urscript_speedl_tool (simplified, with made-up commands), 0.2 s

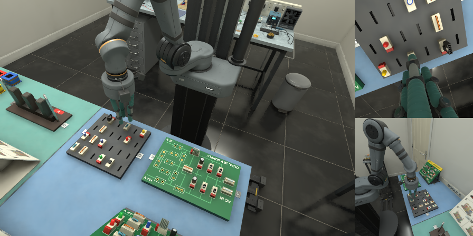R -153 581 518, 1 100 0, -100 1 5, 26. Base. Camera 1466, 7 73 68, 100 -9 0

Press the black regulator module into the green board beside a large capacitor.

speedl(in_tool([-0.065, 0.185, 0.007, -0.01, 0.02, -0.51]), a=5)
rq_move(201)
set_base([0.000, 0.000, 0.00])
